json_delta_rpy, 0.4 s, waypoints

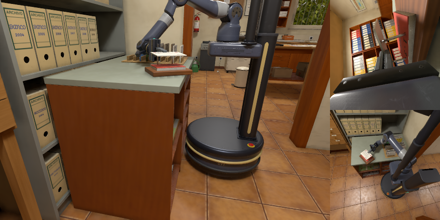R 363 454 876, -76 65 -5, 4 -3 -100, 3. Base. Camera 74 1410 968, 26 -89 -38, -96 -29 1

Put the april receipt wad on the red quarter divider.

{"arm": {"position": {"x": -0.4, "y": 0.4, "z": -7.9}, "grip": 0.00}, "base": {"forward": 0.0, "left": 0.1, "turn_left": 0.0}}
